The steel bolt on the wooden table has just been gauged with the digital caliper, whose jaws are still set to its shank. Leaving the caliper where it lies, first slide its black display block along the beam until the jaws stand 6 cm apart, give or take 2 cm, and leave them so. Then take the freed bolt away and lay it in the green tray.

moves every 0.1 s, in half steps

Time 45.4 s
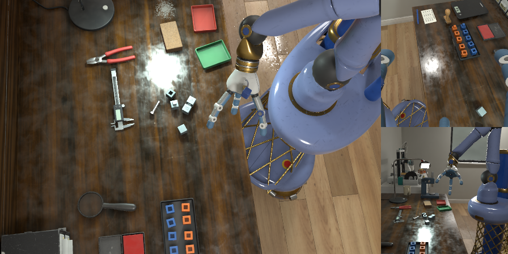C573 R544768338489567427418536545142t500418647i571541647m429541647e613674374

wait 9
R498500502
R480502506500508498500t500506500i495497500m505497500
R461506510498516498500t500512500i490494500m510494500
R439510516498522498500t500511500i490494500m510494500
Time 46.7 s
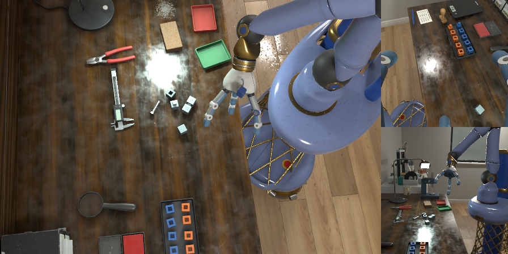C573 R540769339486567427421537549135t500425647i565538647m435538647e610674375

R420514522499528496500t500509499i491495499m509495499
R409518524497534495500t500506500i491495500m509495500
R405522525497538495500t500505500i490495500m510495500
R402524526499538496500t500506500i490494500m510494500
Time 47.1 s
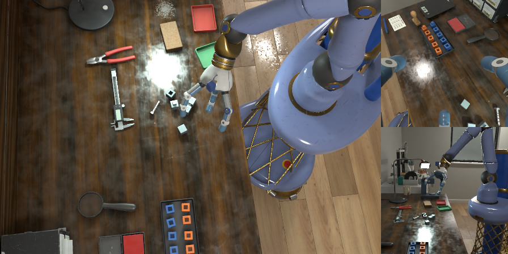C573 R520773344472567431436541565110t500435647i553531647m447531647e596676375

R402526526499538496500t500507500i490494500m510494500
R403530524497540497500t500508500i490494500m510494500
R405532525498540498500t500508500i496498500m504498500
R405536525499540496500t500508500i496498500m504498500
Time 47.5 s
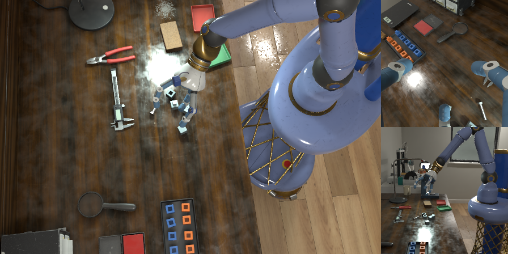C573 R499779350457567440459545579087t500444647i542525647m457525647e582680375

R407540525499538496500t500508500
R407544525499538496500t500499500i496497500m504497500
R407546523498540498500t500508499i485491497m515491497
R412550520498540498500t500504500i500499500m501500500
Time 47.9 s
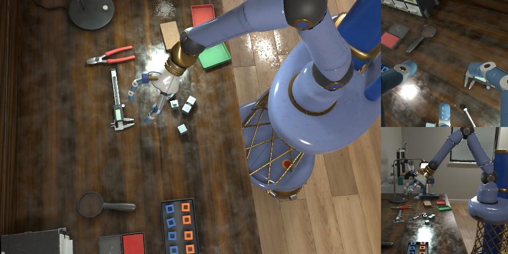C573 R478789355445568452484547587074t500450647i537521646m463521646e568687374

R414554521497540495500t500510499i493496499m507496499
R418560521497540495500t500500501i507504501m493504501
R420566520499540496500t500498500
R429572518499538496500
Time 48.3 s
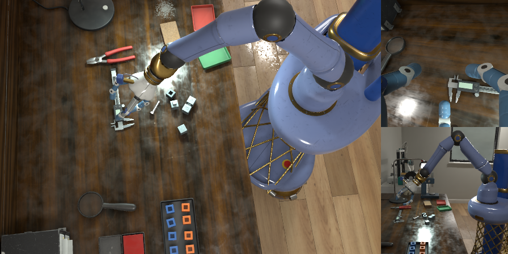C573 R461800360437570466508549587069t500456647i536520646m464521646e553698372

R437576515498536498500
R454576513500524500500i501501500
R470570508
R483556504
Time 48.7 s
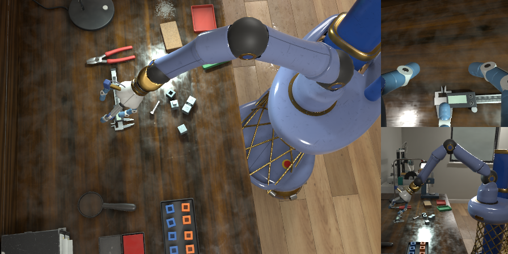C573 R449817363434571478526550583076t500453646i540523647m460523647e542712368

R491540502
R498522500
hold
hold
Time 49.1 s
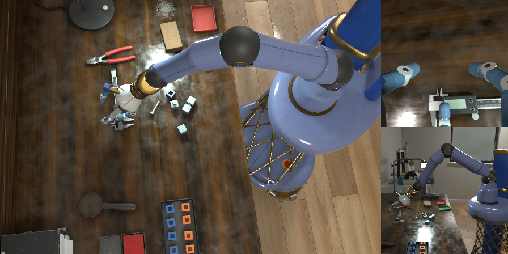C573 R448824363433571478526550583076t500453646i540523647m460523647e540717366

hold
hold
R497500503
R496502507
R496506507
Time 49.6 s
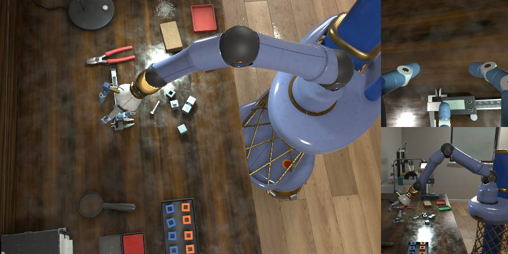C573 R447825364433571479526550583076t500453646i540523647m460523647e539717366

R496506507
R499508506
R500510502e496506507
R500510500
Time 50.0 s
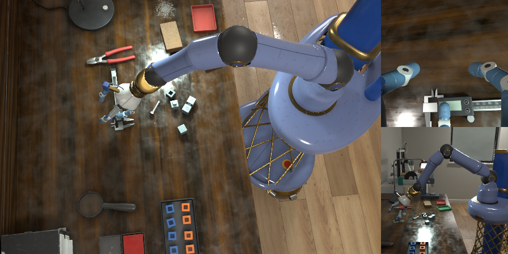C573 R447826365433571479526550583076t500453646i540523647m460523647e538718368

R500510502
R500510500m499501500
R500498500
Rm496504501
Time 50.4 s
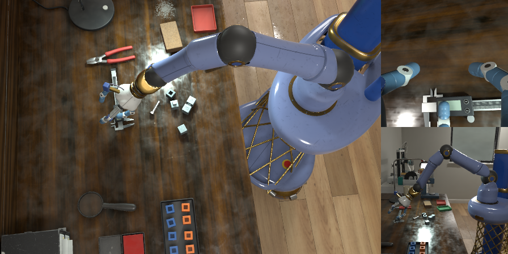C573 R447827365433571479527550583075t500453646i540523647m462521646e538719368

Rm496504501
Rm497502501
Rm497502500
hold
R498502500m496503500
R500508500
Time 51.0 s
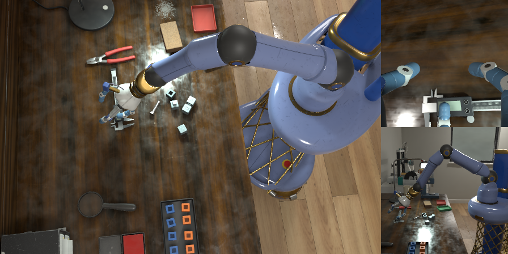C573 R447827365433571479526550583076t500453646i540523647m461522646e538719368

R500512500
R498512502m495504501
R495508505
R496508511m492507502
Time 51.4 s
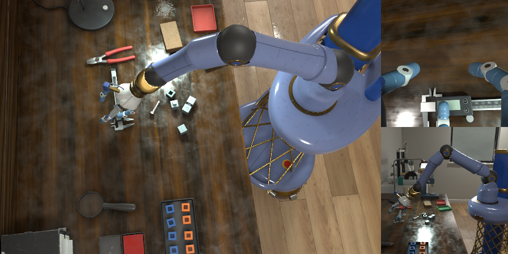C573 R447828366433571479527550583074t500453646i540523647m463519645e538719368

R494506517m492508502
R493506521m491509502
R493508523m491510502
R493508525m490510502
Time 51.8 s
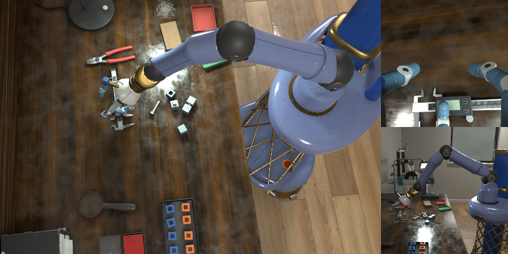C573 R446828371433571479527550583074t500453646i540523647m463519646e538720371

R493508525m490511502
R493508525m489512501
R495510523m489512501
R495510522m488513501
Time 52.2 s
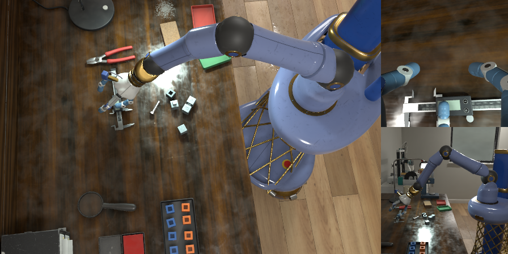C573 R445827375433571478527550583074t500453646i540523647m463520646e537720375

R495510515
Rm487514501
R497510503m486514501
hold
Rm485514500
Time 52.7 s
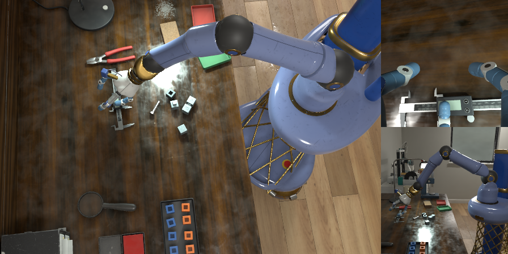C573 R445827377433571479527550583074t500453646i540523647m463521647e537721376

Rm484515500
R500502500m483515500
R502488500t500501500i499499500m489510500
R515474497496502499500t500507496i494497495m503498493
R532462493491502496500t500511491i490494488m508493492
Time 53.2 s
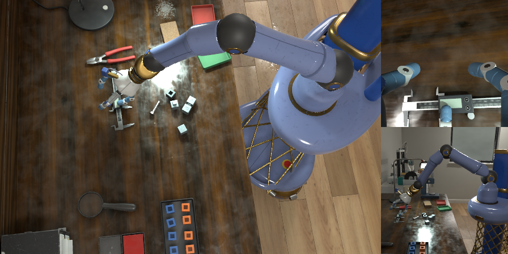C573 R447824377433571478528550582077t500456646i538522646m457528646e539718376

R554460487484504488500t500512488i489494487m509492494
R573472483477506483500t500512490i490494491m508494492
R582488481474508478500i492495497m511493493
R584502479474508476500i497498499m511493494
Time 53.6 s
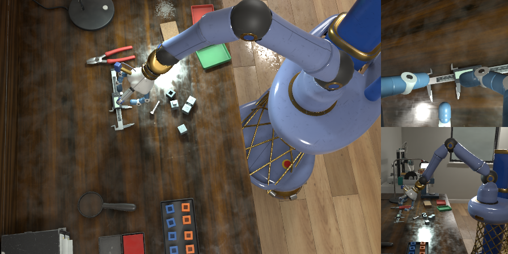C573 R459819374439574472535558574048t500470634i526515633m469518637e546707379

R584520481477508473500i497498499m503498497
R576538481482508470500t500502500m502499499
R559550484486510470500t500495503i497499499m503498499
R539556490489508475500i499500500m502499500
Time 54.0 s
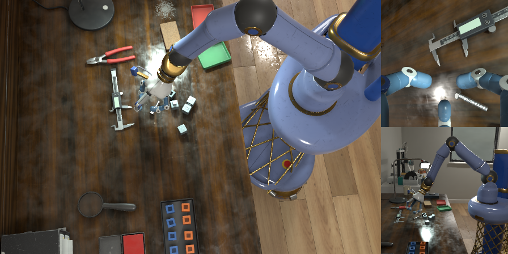C573 R477826369453581464554559560038t500472633i522512632m477513633e547706381

R522550494492506482500t500503499m502499500
R511542498
R504526499
R500510500
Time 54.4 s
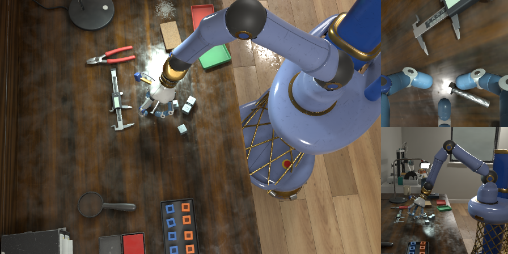C573 R480835368459583462560556557035t500474633i521512632m478513632e543711382

hold
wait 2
R500502500
R502506500
R502510500
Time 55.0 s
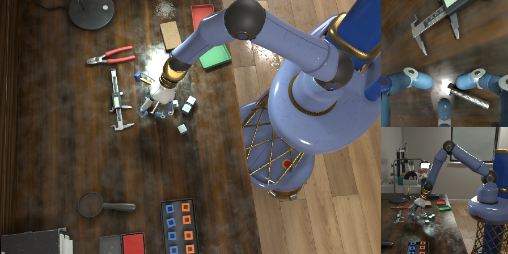C573 R480836368459583462560556557034t500475633i521512632m478512632e543712382

R500510500
R500510500
R500510500
R500510500
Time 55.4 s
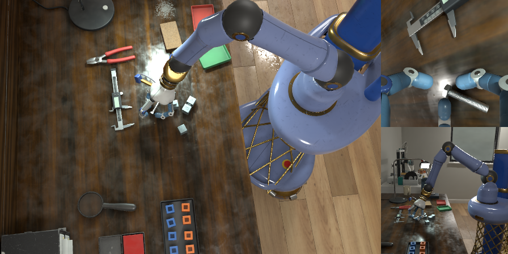C573 R481838368459583462560556557034t500475633i521512632m478512632e541714382

R500510500
R500510500
R500498500
hold
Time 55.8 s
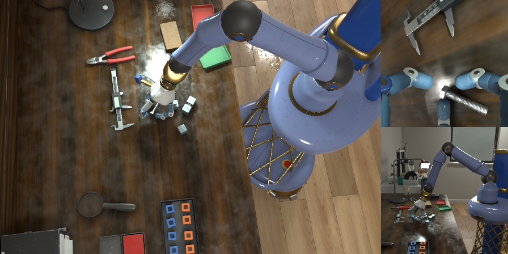C573 R481839368459583462560556557033t500475633i521512632m479512632e541714382

hold
R500500500
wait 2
R502502500t500502500i498499500m502499500
R504504501t500507500i494496500m507496500
R503504503t500511500i490495500m510495500
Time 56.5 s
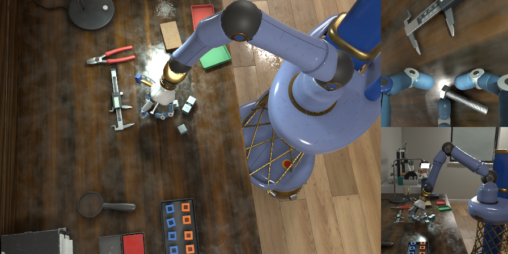C573 R481839368459583462560556557031t500476633i521511632m479511632e541715382

R502506502t500500499i499500500m501500500
Rt500502498i496498497m504498497
R500506500t500503497i494498496m506497496
hold
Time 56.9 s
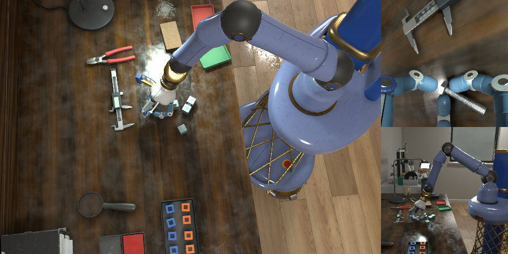C573 R481840369459583462560556557016t500483631i514506630m486506630e541715382

R500504500i495499498
R500504500t500503499i495499499m505499498
hold
R500502500
R500500500
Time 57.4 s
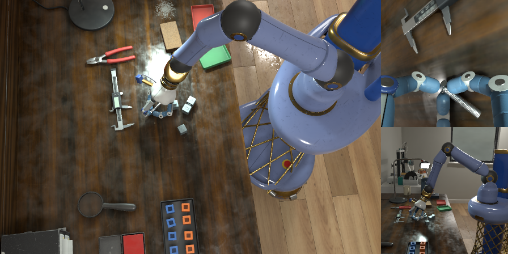C573 R481840369459583462560556557013t500484631i512505630m487505630e541715383

R500492500
R500480500
R500466500
R500462500t500502500m506498497
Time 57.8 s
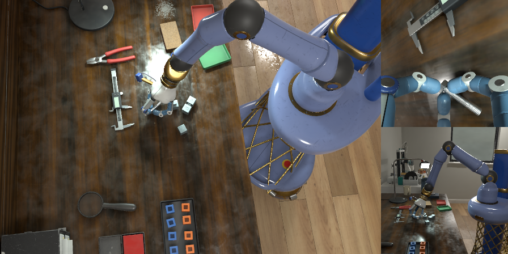C573 R481836369459583462560556557012t500485630i512506631m488506631e543712382

R500474500i495498497
Rt500501500m506498496
hold
hold
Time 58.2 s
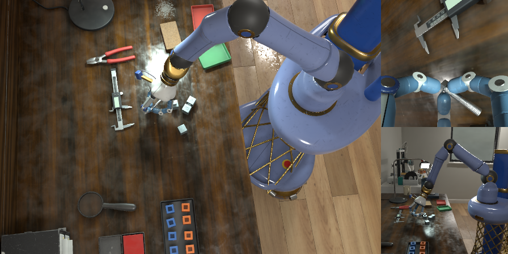C573 R481833369459583462560556557012t500485631i512506631m488506631e544709382

R502486500498506502500
R505470505497514503500
R515460515495520505500
R523458525494526507500
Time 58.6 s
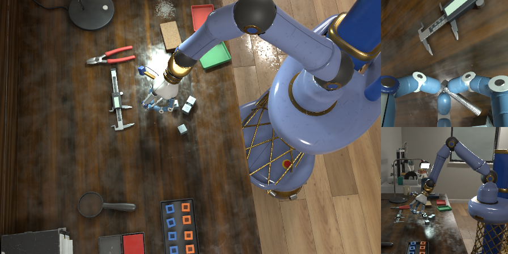C573 R483827371453581464564559550012t500485631i512506631m488506631e548705382

R533460538494530509500
R541468546494532509500
R544476550496534509500
R548480553498534508500i495498496
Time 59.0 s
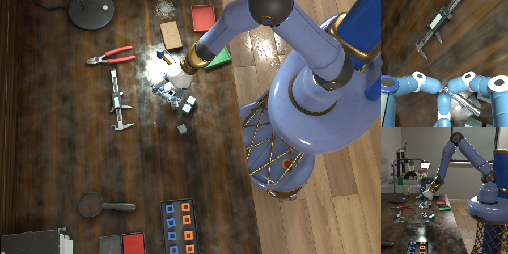C573 R490820379442576472569565533012t500485631i512506631m488506631e556697383

R550486556499534504500
R549490557500536502500
R549492557499536496500
R550494556498534489500
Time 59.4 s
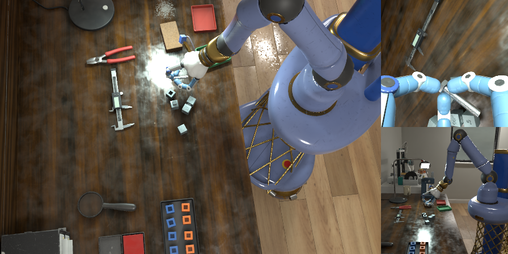C573 R502817393434574490574567511012t500485631i512506631m488506631e560693382

R548496553497530485500
R542496552498528481500m506497496
R541498550498530479500t500501500
R541502550498530479500
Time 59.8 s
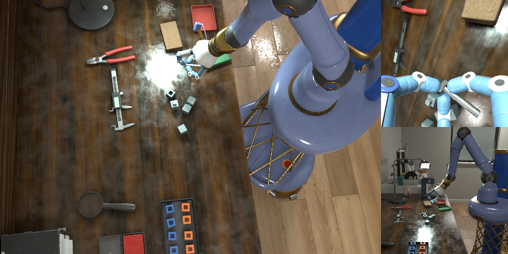C573 R512817405443582502582557491012t500485631i512506631m488506631e567689384

R539504547498532481500
R539504549500532482500
R541506550501532484500
R541510550501534488500
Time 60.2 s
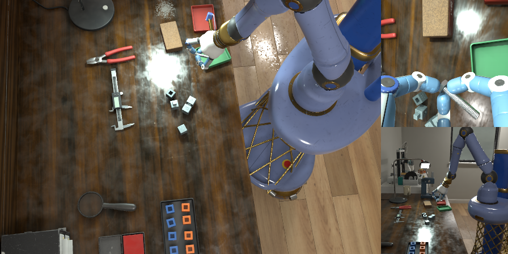C573 R521818416456589513584546471012t500485631i512506630m488506631e570687386

R541516550497534487500
R541520548495532487500i496498497e497508532
R534524542495528487500e496510536
R524526530495520487500
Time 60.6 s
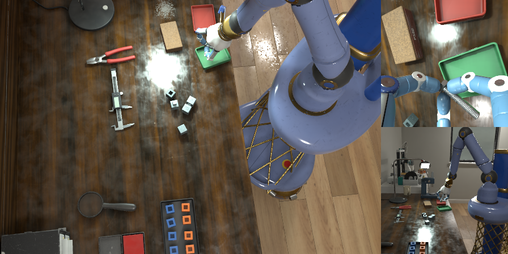C573 R530822427468593519578538450012t500485631i512506630m488506631e569689392

R514528519496510491500
R508526512
R505518505
Rm506497495
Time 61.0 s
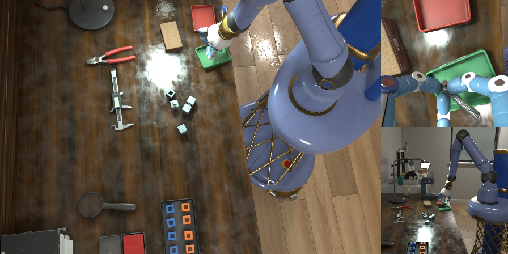C573 R532828430472594519577533446012t500485631i512506630m488506631e565692396

hold
Ri496497497
R500502500
R500510500
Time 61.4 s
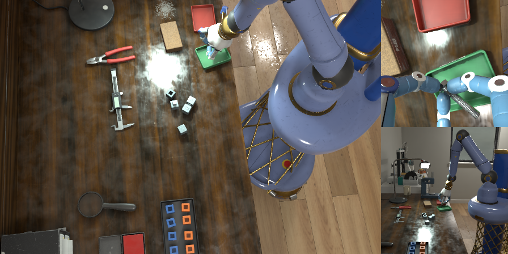C573 R533828430472594519577534446012t500485631i512506630m488506631e565692396

R500520498
R501528496
R502530498
R502532498
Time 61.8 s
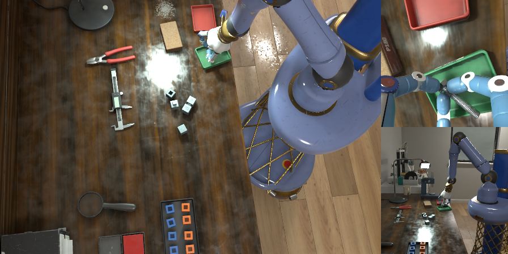C573 R533834429472594519577533446012t500485631i512506630m488506631e559697395

R502530498
R500522500
R500514500
R500506500
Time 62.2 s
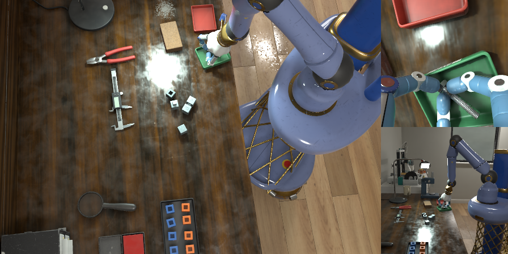C573 R533839429472594519577534446012t500484631i512505630m488505630e554702395

Ri497499498m506498496
hold
hold
Rt500501499i498499499m503499498
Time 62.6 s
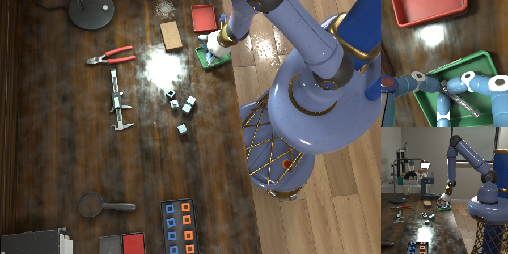C573 R533839429472594519577534446012t500484631i512505629m488506630e554702395

Rt500500499i499500500m500499500
R500496500t500499500i501500500m498500501
Rt500498500i502501500m497501500
R500496500t500497500m497502500
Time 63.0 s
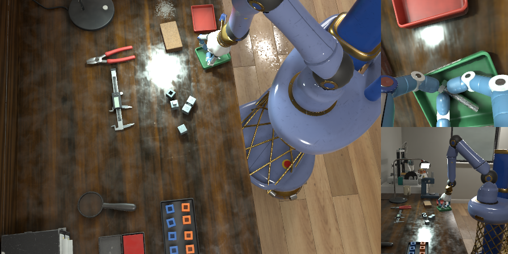C573 R533839429472594519577534446014t500483631i513505630m487505630e554702395

R500492500t500499500m498502500
R500486500t500494501i506504502m494504502
R500480500t500497501i504504502m496503502
R500472500t500492501i508506502m492506502
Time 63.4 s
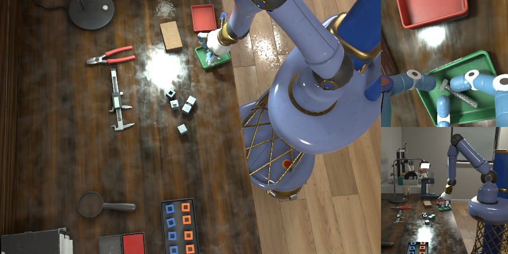C573 R533836429472594519577534446025t500478632i517509631m482509631e556699395

R500458498500502500500t500499501i503503502m498503501
R503442497500510500500t500494501i506504501m494504501
R505426495500518500500t500491502i509506503m491505503
R510420492500524500500t500488507i513508510m487508510
